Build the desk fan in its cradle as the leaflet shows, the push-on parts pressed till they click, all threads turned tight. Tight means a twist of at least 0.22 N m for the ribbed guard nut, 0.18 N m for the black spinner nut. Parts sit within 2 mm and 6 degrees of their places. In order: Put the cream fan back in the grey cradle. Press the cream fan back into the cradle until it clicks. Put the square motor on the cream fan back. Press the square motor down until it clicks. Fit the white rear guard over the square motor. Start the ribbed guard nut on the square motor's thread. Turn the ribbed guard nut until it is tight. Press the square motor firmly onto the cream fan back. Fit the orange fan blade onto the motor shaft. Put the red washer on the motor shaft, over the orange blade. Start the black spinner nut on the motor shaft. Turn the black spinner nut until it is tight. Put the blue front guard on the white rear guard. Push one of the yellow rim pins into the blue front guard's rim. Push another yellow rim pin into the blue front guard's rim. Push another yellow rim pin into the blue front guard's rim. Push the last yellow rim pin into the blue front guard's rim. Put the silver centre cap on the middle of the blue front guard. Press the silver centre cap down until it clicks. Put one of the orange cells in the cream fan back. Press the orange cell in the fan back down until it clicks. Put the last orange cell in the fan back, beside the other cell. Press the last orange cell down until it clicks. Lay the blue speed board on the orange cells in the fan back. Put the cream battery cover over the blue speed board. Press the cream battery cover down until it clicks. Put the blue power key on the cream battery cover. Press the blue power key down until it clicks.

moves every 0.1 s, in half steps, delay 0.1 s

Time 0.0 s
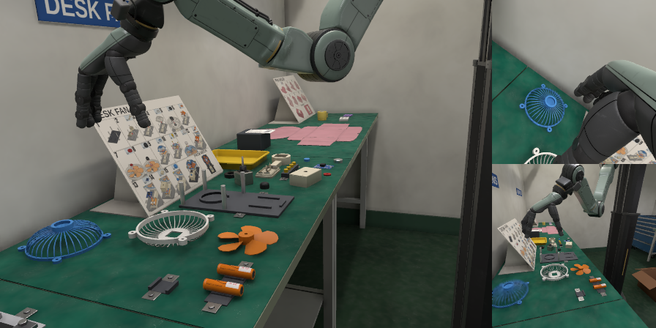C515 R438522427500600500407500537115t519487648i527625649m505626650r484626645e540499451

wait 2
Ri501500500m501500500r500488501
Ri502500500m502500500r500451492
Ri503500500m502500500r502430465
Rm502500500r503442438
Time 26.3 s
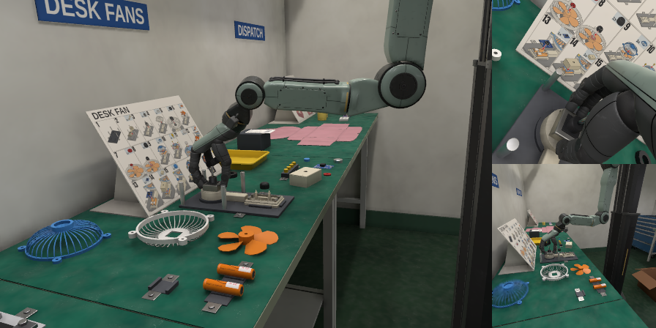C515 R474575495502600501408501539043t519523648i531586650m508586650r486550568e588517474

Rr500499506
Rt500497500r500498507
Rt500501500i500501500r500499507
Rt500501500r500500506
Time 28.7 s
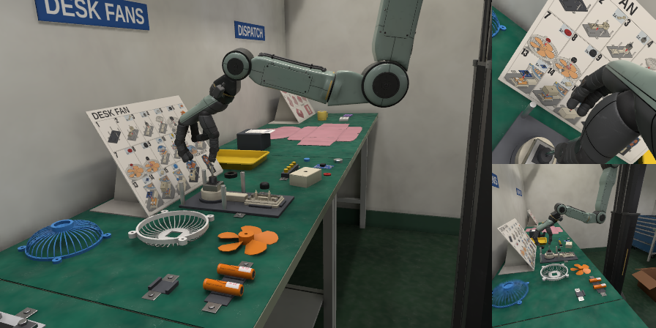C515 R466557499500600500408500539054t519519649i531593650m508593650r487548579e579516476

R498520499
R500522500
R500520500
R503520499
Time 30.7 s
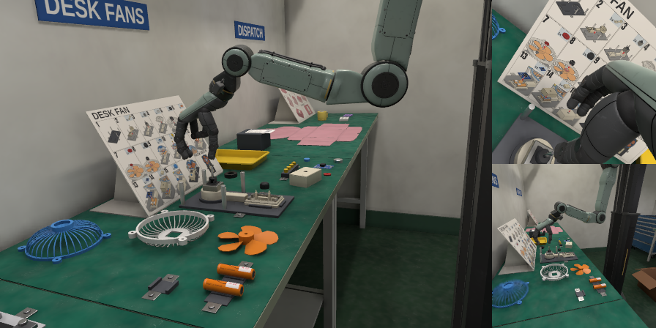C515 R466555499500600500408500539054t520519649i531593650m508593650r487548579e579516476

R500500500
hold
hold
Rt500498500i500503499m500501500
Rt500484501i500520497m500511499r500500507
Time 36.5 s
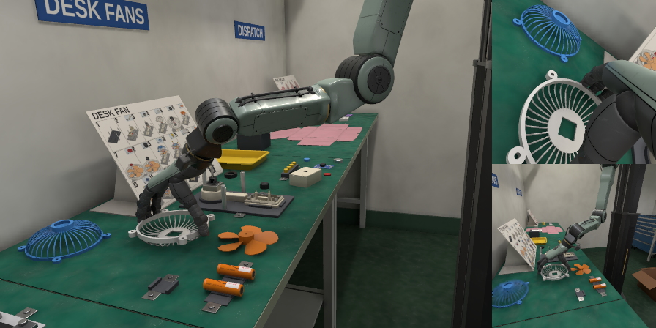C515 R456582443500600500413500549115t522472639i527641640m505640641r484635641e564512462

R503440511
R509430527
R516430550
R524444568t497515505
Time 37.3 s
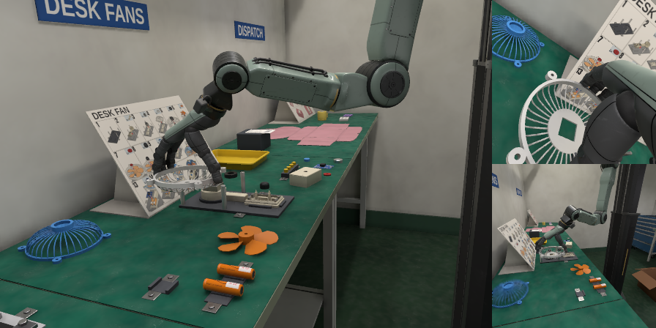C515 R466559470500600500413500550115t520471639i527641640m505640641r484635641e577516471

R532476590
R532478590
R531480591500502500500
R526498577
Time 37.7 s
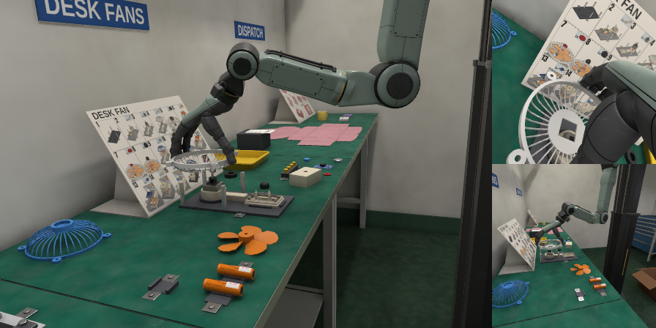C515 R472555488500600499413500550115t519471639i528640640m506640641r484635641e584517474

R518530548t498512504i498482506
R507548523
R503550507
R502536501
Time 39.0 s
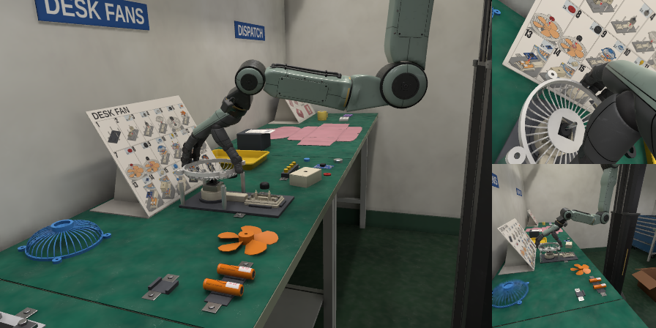C515 R474566495500600500414500550115t522472639i527641640m506640641r484634641e588517474

hold
R502506501
R502514501503500499500t494510504m501486504
R500518500
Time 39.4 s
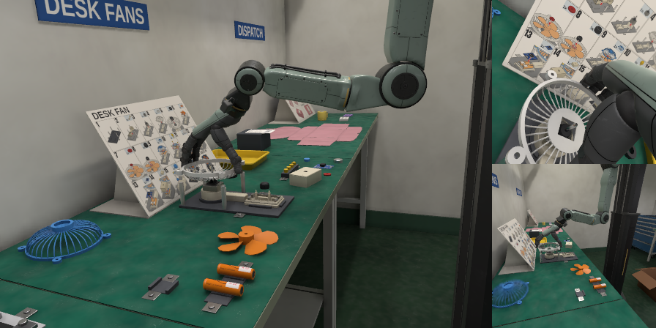C515 R474567495500600500414500550115t521471639i527641640m506640641r484634641e588517474

R500518500
R500516500
R500514500
R500508500
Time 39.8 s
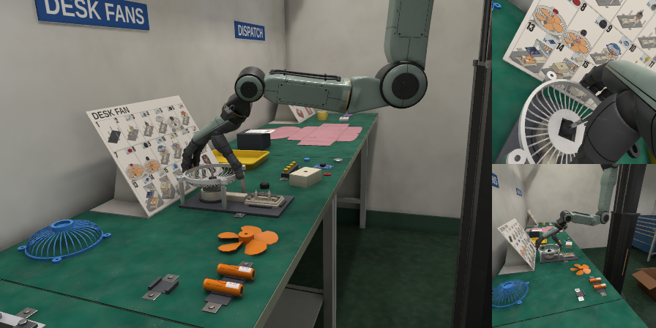C515 R474570495500600501414500550115t519471639i527640640m506640642r484634641e588517474

R500506500
hold
hold
R500502500t498511504i499480507
R498500499500502500500
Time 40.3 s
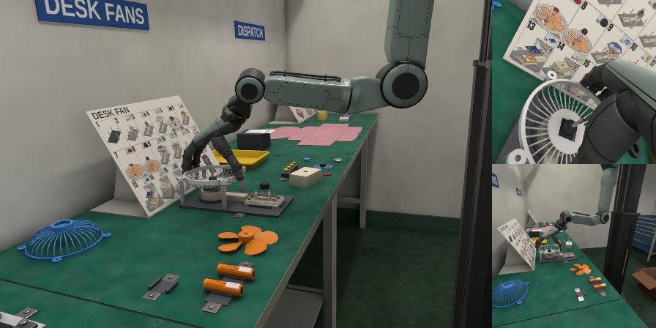C515 R474570495500600501414500551115t520470639i528640640m506639642r484634641e588517474

R498500499
hold
R500502500
R500506500
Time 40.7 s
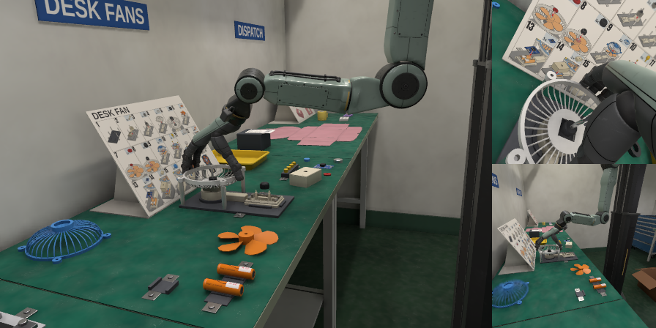C515 R474570495500600501414500551115t520470639i528640640m506639642r484634641e588517474

hold
hold
hold
Rt499509504i498485506m500490503r501496501
Rt499503501i499495502m500497501r500499500
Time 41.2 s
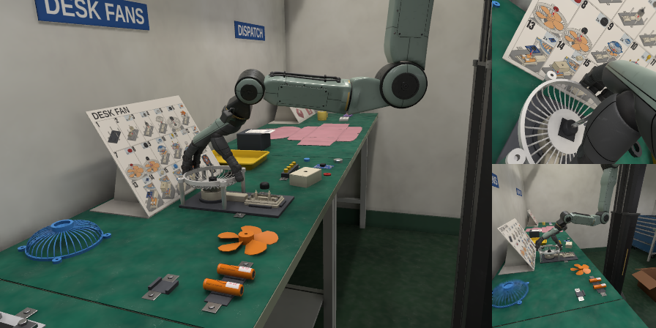C515 R474571495500600501414500551115t521470639i527640640m506640642r484634641e588517474

Rt499500500i500500499m500500499r500501500
R500500500t496499499i500500499m500500499r500501499
Rt499498499i500499500m500500499
Rt497499499i501500500r500501499
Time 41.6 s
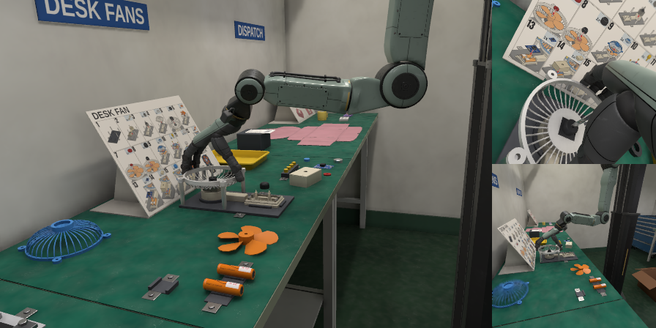C515 R474571495500600501414500551115t520468638i528642639m505642640r484636640e588517474

Rt501497497i500502498m500502498r500503498
Rt499494495i500506495m500507494r500508494
Rt500494490i499508492m500509491r500510491
Rt500497494i500505495m500506494r500508493
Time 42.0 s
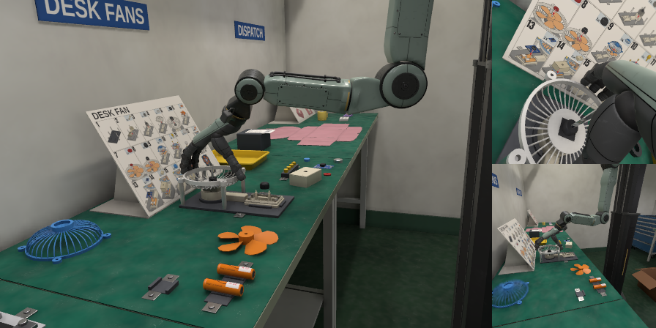C515 R474571495500600501414500551115t518462631i527649632m505649633r484645632e588517474

Rt500500498i500502498m500502498r500507494
hold
hold
hold
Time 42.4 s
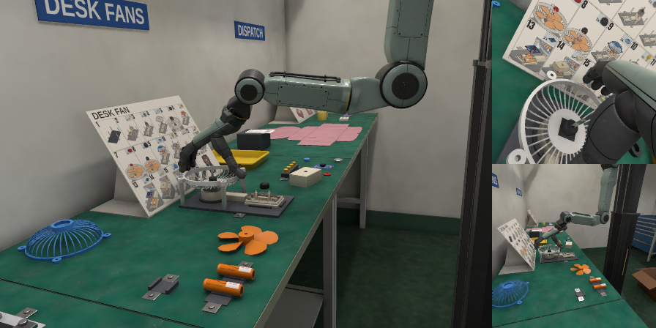C515 R474571495500600501414500551115t519463631i528649632m505650632r484650628e588517474

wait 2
R500496500
R500478500
R500462500
R500456500
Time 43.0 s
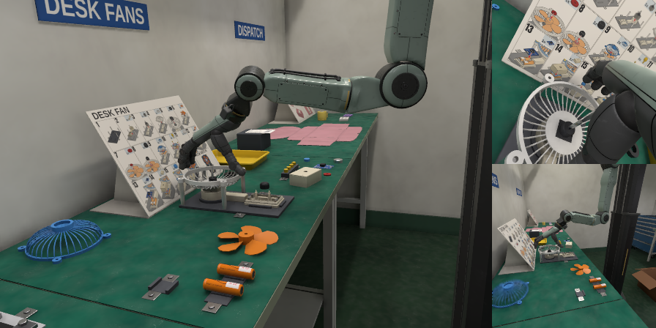C515 R474565495500600501414499551115t519462631i528649632m505650632r484650628e588517474

R500460500
R500476500
hold
hold
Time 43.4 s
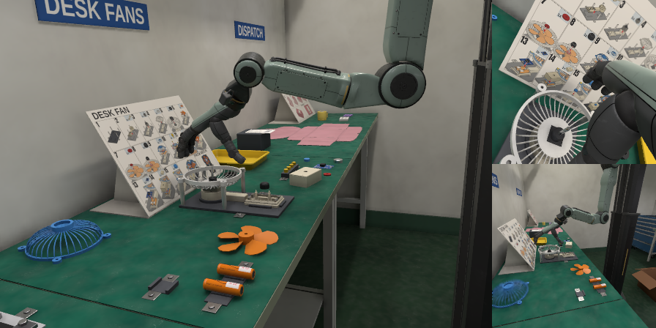C515 R474561495500600501414500551115t519462631i528649632m505650632r484650628e587517474

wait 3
Rt501502503i500497504m500499502r500498501
Rt501509508i501487511m501493506r499478507
Rt501516513i503483514m502486512r500425498
Rt496521513i503480513m502486512r502410469
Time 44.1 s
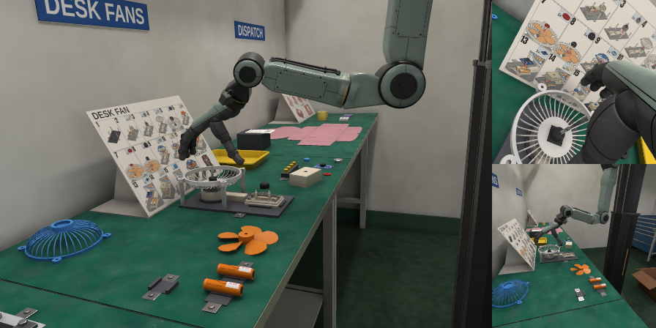C515 R474561495500600501414500551115t520471639i529639642m506643639r483616636e587517474

Rt500516508m502484510r503432445
Rm501488506r503473456
hold
Rr501499494
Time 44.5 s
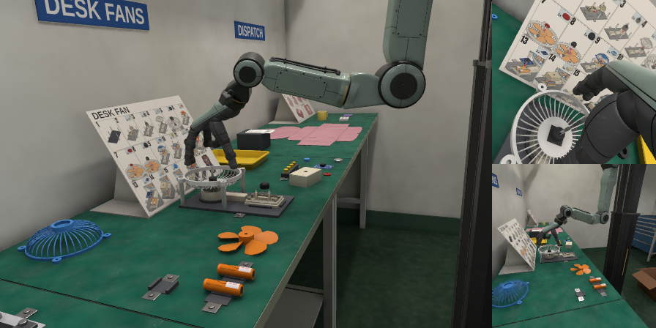C515 R474561495500600501414500551115t520487647i531626649m508627650r486548582e587517474

Rr500500498
R501496503t500508502i500496501m500498500
R502482513500492500500t500511502i500492501m500494500
R504470528500482500500t500513501i500490500m500491500
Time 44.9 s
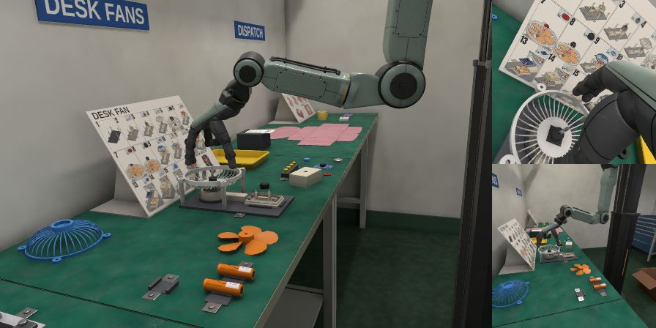C515 R474559496500600501413500549109t520494649i531620650m508623650r486548580e587517474

R505480545500474500500t500512500i500490500m500490500
R507498558500468500500t500510500i500491500m500490500
R508506564500466500500t499510500i500490500m500490500
R508508564500464500500i500490500m500489500
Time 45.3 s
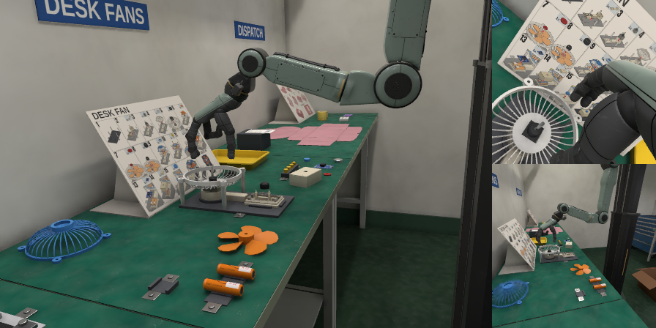C515 R476558508500600501404500528081t520508649i531607650m508610650r486548580e586517476

R506508562500464500500t500505500i500489500m500489500
R508506561500464500500t500503500i500495500m500489500
R508506561500464500500t500503500i500496500m500495500
R508506561500466500500t500503500i500498500m500496500
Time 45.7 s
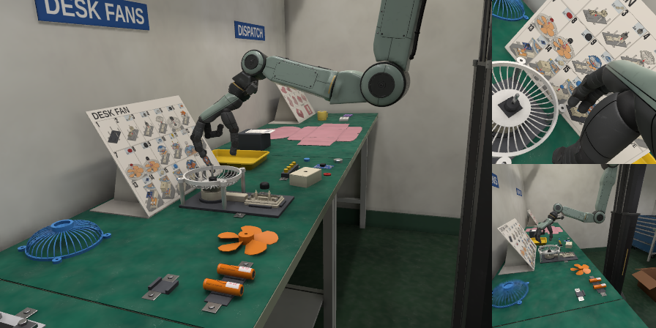C515 R477559521500600500400500500065t519514649i531598650m508597650r486548580e580516482

R509508562500466500500t500499500i500499500m500499500
R509508562500464500500t501506499i500496499m500495499r500500499
R508506561501464498500t500501500i500499500m500499500r501500500
R506506562501466498500t500504500i500498500m500498500r501500500
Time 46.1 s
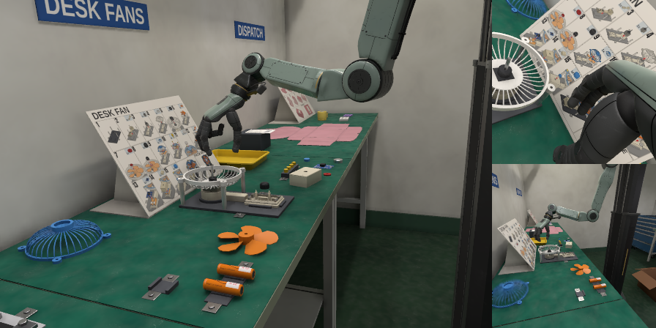C515 R479561536500600500405500469058t520517649i531595650m508594650r487548579e572513492

R506506562500466500500t500499500i500501500m500502500r500500501
R508508561500464500500
R509512559501464498500t500499500
R508518556501468498500
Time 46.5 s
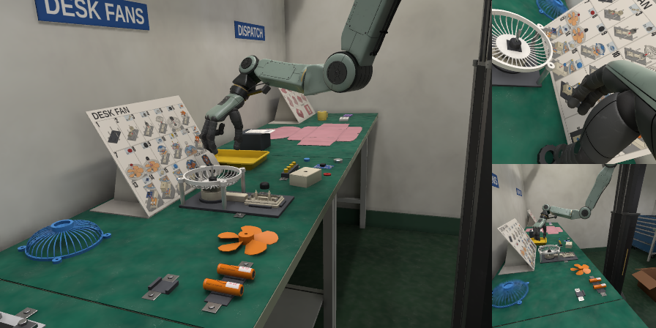C515 R481564550500600500417500445060t520517648i531595650m508596649r487548580e563507506

R504530540500478500500
R502536520500488500500
R503524507
hold
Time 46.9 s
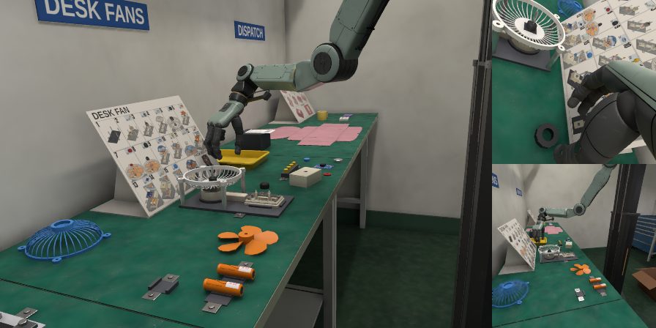C515 R482569554500600500422499438060t520517649i531595650m508596649r487548580e559502513

hold
hold
R502524497
R504548493
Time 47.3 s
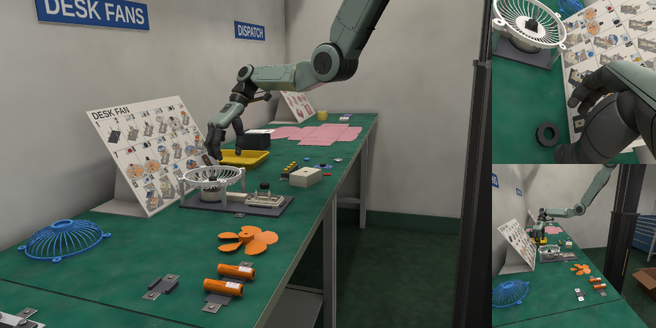C515 R482571554500600500421500438060t520517649i531595650m508596649r487548580e559503513

R505556491
R504552493
R505542496
R503528499
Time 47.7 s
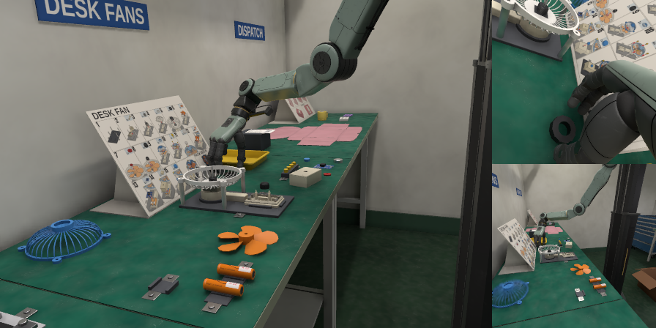C515 R483583552500600500421500438060t520517649i531595650m508596649r487548580e558502513

R500514500
hold
hold
Rt500502500i500498500m500499500
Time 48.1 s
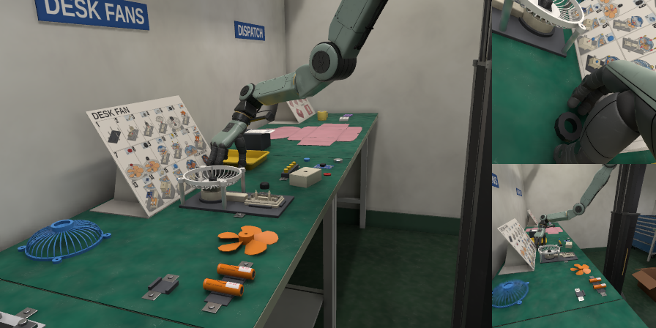C515 R483585552500600500421500438060t520517649i531595650m508596649r487548580e558502514

Rt500505500i500495500m500496500
hold
Rt500505500i500495500m500496500
Rt500504500i500496500m500496500
Rt500504500i500496500m500496500
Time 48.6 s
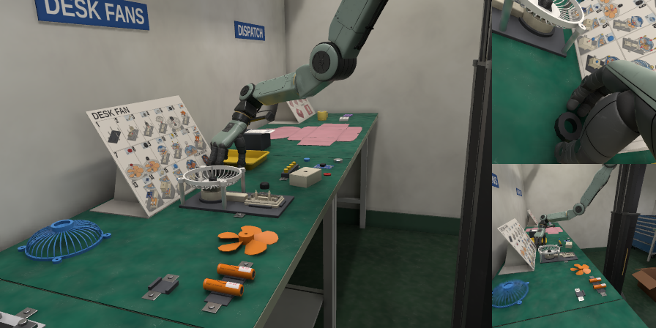C515 R483585552500600500421500438050t520521649i531589650m508591649r487548580e558502514

Rt500504500i500496500m500496500
Rt500504500i500496500m500496500
Rt500505500i500496500m500496500
Rt500505500i500496500m500496500
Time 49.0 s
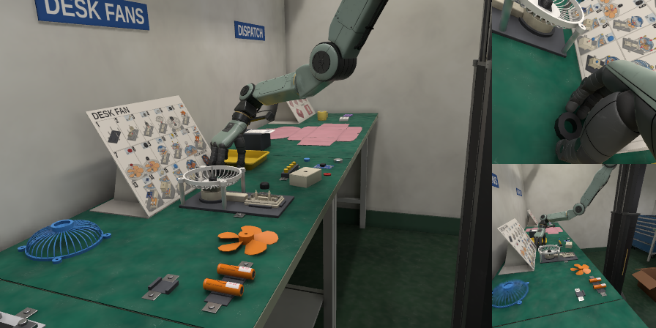C515 R483584552500600500421500438042t520524649i531584650m508586649r487548580e558502514

Rt500505500i500496501m500496501
Rt500500499i500501500m500496500
Rt500502500i500499500m501500500
Rt500507499i500497499m500499499r500500499
Rt501512498i500494499m500497499r500500496
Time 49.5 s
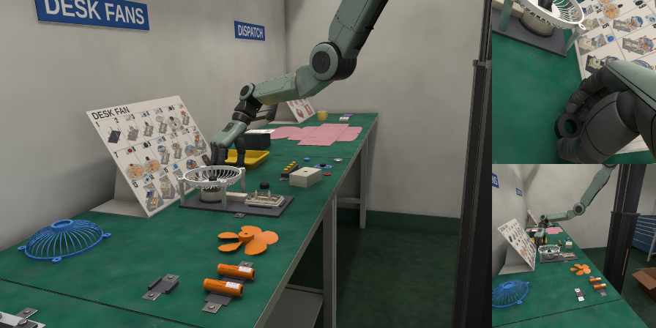C515 R483584552500600500421500438037t520526649i531582650m509583650r487548580e558502514

Rt501515497i499493498m499494498
Rr500500496
Ri499493498m500494498r500500497
Rr500500497
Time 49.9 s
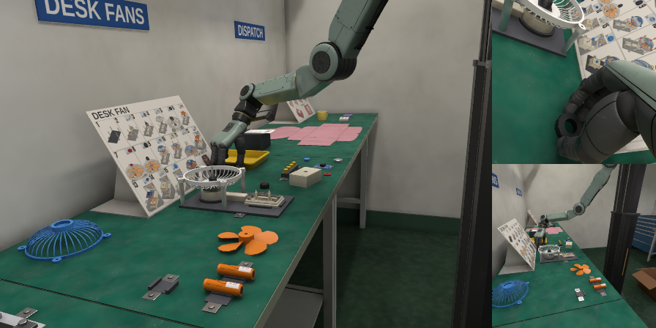C515 R483584552500600500421500438034t520528649i531581650m508582649r487549575e558502514

Ri499493499r500500497
Rr500501497
R500498500
R500484500r500501497
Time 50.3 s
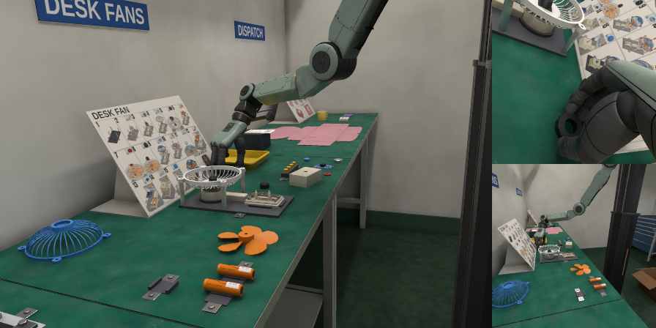C515 R483584552500600500421500438034t520528649i531581650m508582649r487549571e558502514

R498464499
R497440489500496500500
R497426475500490500500r500501498
R492428451501478498500
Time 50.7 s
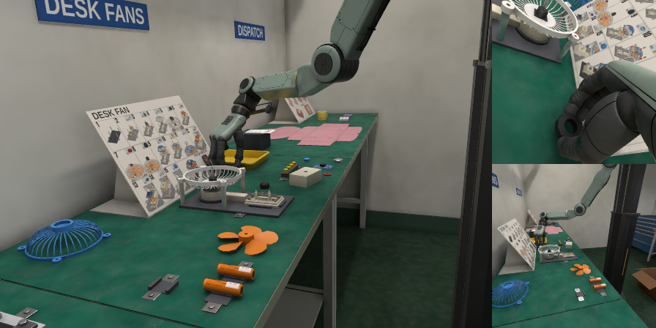C515 R482572550499600501424500436034t520528649i531581650m508582649r487550568e560504510

R490442428499468497500
R487460417498464499500
R485472413498464499500
R487478410498462499500
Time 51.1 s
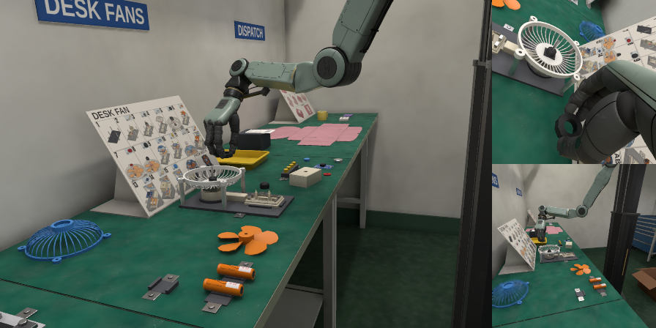C515 R480562533500600501442501418034t520528649i531581650m508582649r487551567e558506504

R489480411498462499500
R488482413498462499500
R486480412498462499500
R486480412498462499500
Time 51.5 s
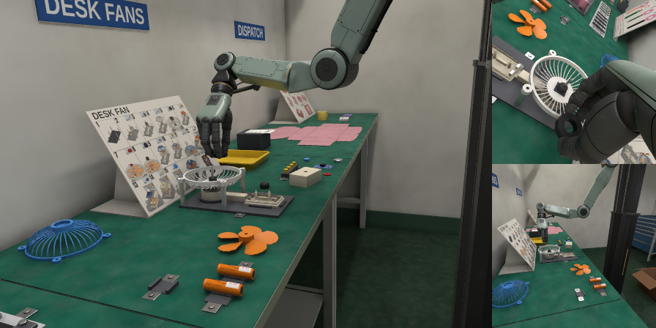C515 R478558516500600501465501406034t520528649i531581650m508582649r487551567e555506498

R486482415498464499500
R488492427498464499500
R490504443498462499500
R495524466498464499500
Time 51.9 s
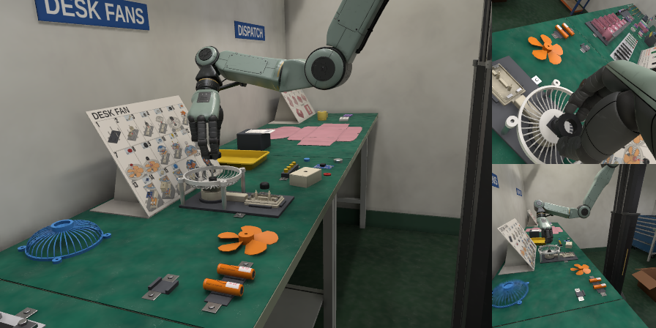C515 R475556497500600501496501400034t520528649i531581650m508582649r487551567e549505493

R498538485497464501500
R500544496497466501500
R500538500500472500500
R500522500500484500500
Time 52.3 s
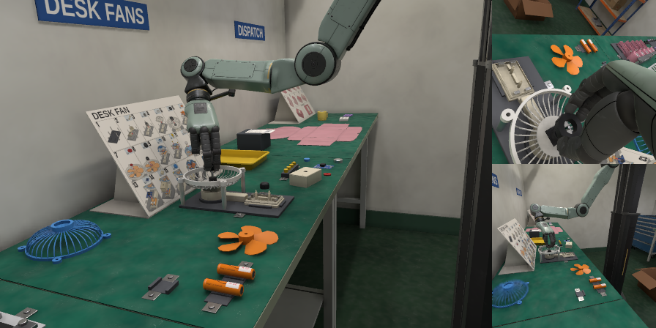C515 R474565495500600500521500402034t520528649i531581650m508582649r487551567e543501493

R500506500
hold
R502500501500500500500
hold
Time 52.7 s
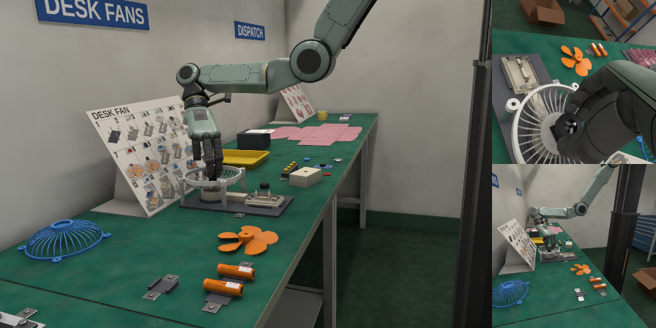C515 R474566495500600500524500403034t520528649i531581650m508582649r487551567e542501493

hold
R500508500
R500516500
R500518500
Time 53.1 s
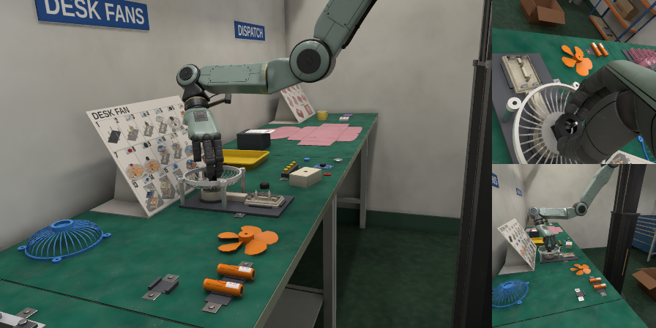C515 R474568495500600500524500403034t520528649i531581650m508582649r487551567e542501493

R499514502
R500508500
R500502500t503513497r500501500
hold
hold
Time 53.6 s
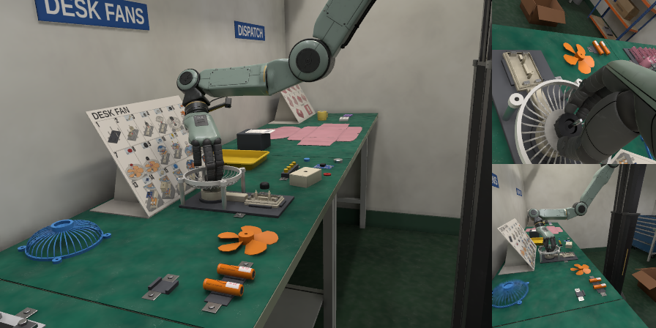C515 R474570495500600500524500403034t520528648i531581650m508582649r487552567e541500494

R500502500500512500500
R500502500500526500500
R500502500500552500500
R500502500500578500500t502512498
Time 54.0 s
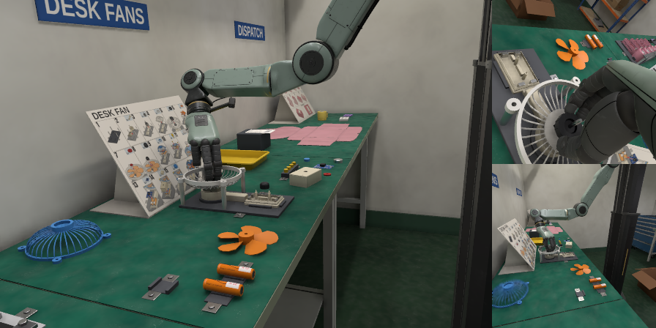C515 R474570495500600500502500400034t520528648i531581650m508582649r487552567e547504493

R502502501502590501500
R502502501502590501500
R500502500499588502500
R500502500499584502500
